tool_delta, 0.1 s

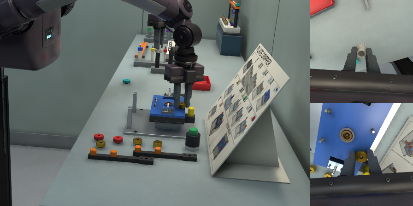R 109 442 1341, 0 100 0, 91 0 42, 23. L 36 343 1728, 0 100 0, -48 0 -88, 17. Base. Camera 525, 2 32 95, 100 -6 0

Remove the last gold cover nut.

R501500501500500445477 L500500500500500500483 B500500500
